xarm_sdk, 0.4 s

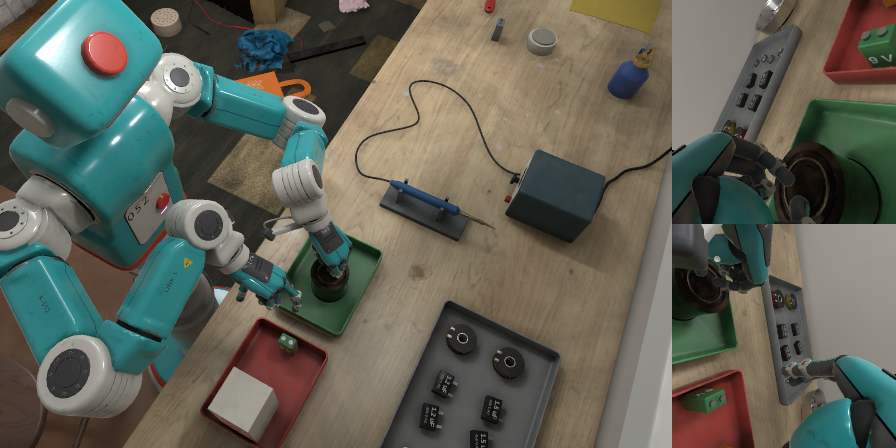R 337 -51 1028, 11 -28 -95, 93 36 0, 63, tips 10 -8 81, 16 69 82, 4 70 83, -6 26 43, -14 26 39. L 371 65 950, 0 0 -100, -93 36 0, 5, tips 11 -18 73, 12 -37 73, 4 -29 49, -7 -27 44, -14 -26 39. Camera 524 -242 1704, -21 44 -87, 88 47 3
right.set_servo_cartesian([337.1, -51.1, 1028.0, 179.9, 17.8, 111.1])
right.set_gripper_position(850)
right.move_thumb(9.8, -7.5, 81.3)
right.move_index(15.9, 69.3, 82.2)
right.move_middle(4.0, 70.0, 82.7)
right.move_ring(-6.1, 26.1, 43.4)
right.move_little(-14.2, 25.7, 39.2)
left.set_servo_cartesian([370.5, 65.0, 950.1, -179.9, 0.2, -111.0])
left.set_gripper_position(61)
left.move_thumb(11.3, -18.4, 72.5)
left.move_index(12.1, -37.0, 73.4)
left.move_middle(3.9, -28.7, 49.0)
left.move_ring(-6.9, -26.8, 43.9)
left.move_little(-14.5, -25.8, 38.9)

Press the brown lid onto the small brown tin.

right.set_servo_cartesian([337.1, -51.2, 1028.0, 179.9, 17.7, 111.1])
right.move_thumb(9.9, -6.9, 81.2)
right.move_index(16.0, 69.4, 82.4)
right.move_middle(4.0, 70.3, 82.6)
right.move_ring(-6.1, 26.1, 43.5)
right.move_little(-13.9, 25.7, 38.4)
left.set_servo_cartesian([371.4, 64.4, 953.0, -179.9, 0.2, -111.0])
left.set_gripper_position(82)
left.move_thumb(10.4, -15.5, 72.2)
left.move_index(11.2, -44.1, 73.0)
left.move_middle(3.9, -28.8, 49.2)
left.move_ring(-7.0, -26.9, 44.1)
left.move_little(-14.2, -25.8, 38.9)
